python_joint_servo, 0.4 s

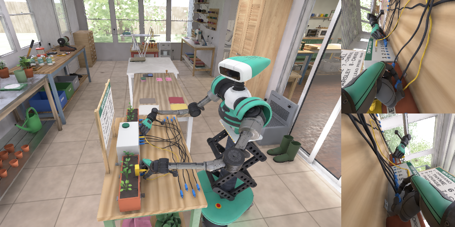R joints 43 13 -13 62 84 -59 -112, 672 -97 38, 64 35 -68, -5 91 42, 2, tips 21 34 107, 20 58 108, 6 45 63, -10 43 56, -22 42 51. L joints 63 46 -58 64 108 -49 -109, 667 266 37, 62 -1 -79, 1 100 -1, 2, tips 20 -34 107, 19 -58 109, 6 -44 64, -10 -42 57, -22 -41 52. Torso joints 237. Base. Camera 639 1030 864, -14 -86 -49, -99 14 3
right.servo_j([0.744, 0.229, -0.221, 1.083, 1.475, -1.023, -1.951])
right.gripper.move(0.002)
right.move_thumb(0.021, 0.034, 0.107)
right.move_index(0.020, 0.058, 0.108)
right.move_middle(0.006, 0.045, 0.063)
right.move_ring(-0.010, 0.043, 0.056)
right.move_little(-0.022, 0.042, 0.051)
left.servo_j([1.093, 0.810, -1.008, 1.120, 1.885, -0.849, -1.905])
left.gripper.move(0.002)
left.move_thumb(0.020, -0.034, 0.107)
left.move_index(0.019, -0.058, 0.109)
left.move_middle(0.006, -0.044, 0.064)
left.move_ring(-0.010, -0.042, 0.057)
left.move_little(-0.022, -0.041, 0.052)
torso.move(0.237)
base.move(0.000, 0.000, 0.000)

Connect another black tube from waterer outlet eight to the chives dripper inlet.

right.servo_j([0.721, 0.245, -0.220, 1.136, 1.468, -1.027, -1.917])
right.gripper.move(0.008)
right.move_thumb(0.021, 0.029, 0.107)
right.move_index(0.018, 0.062, 0.108)
right.move_ring(-0.010, 0.044, 0.056)
left.servo_j([1.090, 0.834, -1.006, 1.161, 1.879, -0.847, -1.881])
left.gripper.move(0.014)
left.move_thumb(0.017, -0.027, 0.107)
left.move_index(0.017, -0.068, 0.108)
left.move_middle(0.006, -0.043, 0.074)
left.move_ring(-0.010, -0.040, 0.063)
left.move_little(-0.022, -0.039, 0.058)
